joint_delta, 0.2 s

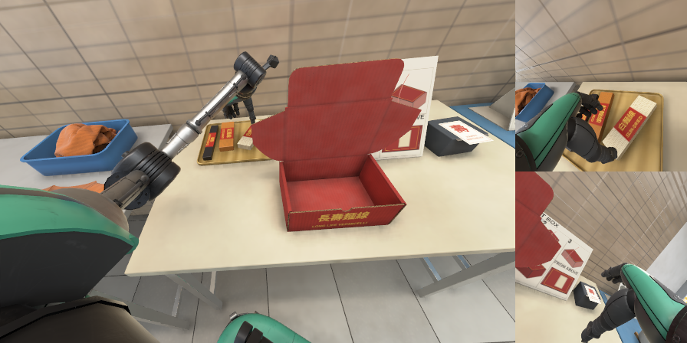R joints 22 29 8 122 42 -58 -3, 585 -262 212, 60 18 -78, 75 21 63, 96, tips 15 -12 123, 21 106 124, 4 106 125, -13 107 122, -28 104 102. L joints 63 37 -33 79 13 -101 83, 644 391 122, 16 -2 -99, -30 -95 -3, 74, tips 15 -2 124, 21 -91 125, 4 -92 125, -12 -92 122, -28 -93 108. Torso joints 212. Base. Head 28 38. Camera 146 41 462, 59 38 -72, 47 -88 -8

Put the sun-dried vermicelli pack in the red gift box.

R500500500500501500500500t500500500i500500500m500500500r500500500l500500500 L545434487386447496575501t500500500i500500500m500500500r500500500l500499500 B500500500
